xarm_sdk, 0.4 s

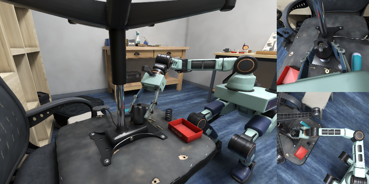R 704 -42 626, 65 33 -68, 46 -89 1, 66. Base. Camera 942 390 886, -45 -83 -33, -88 47 0
arm.set_servo_cartesian([704.4, -42.0, 626.0, 179.3, -47.2, 27.7])
arm.set_gripper_position(406)
base.move(0.0, 0.0, 0.0)

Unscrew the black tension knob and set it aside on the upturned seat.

arm.set_servo_cartesian([707.6, -44.4, 624.1, 178.7, -46.7, 53.1])
arm.set_gripper_position(349)
